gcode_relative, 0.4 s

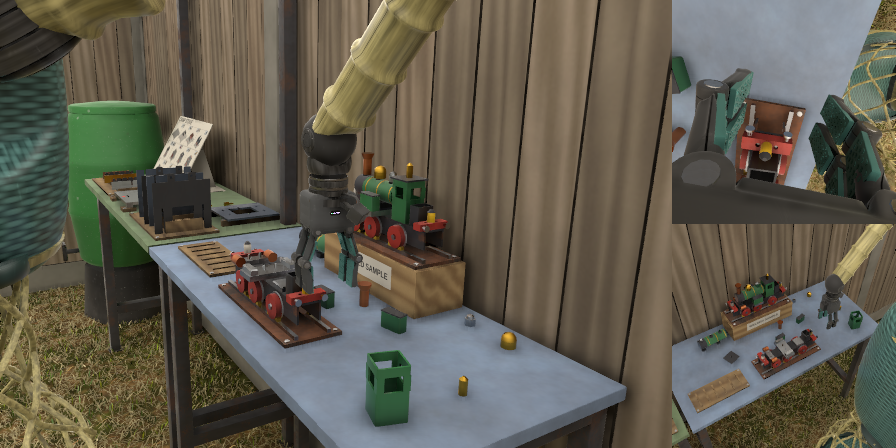R 508 -263 144, 0 1 -100, -93 37 0, 66. Base. Camera -166 -903 484, 71 65 -26, 68 -73 2

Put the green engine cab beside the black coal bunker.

G91 G1 X-33.8 Y-91.2 Z-6.4 A0.0 B-0.2 C-5.9 S65.9
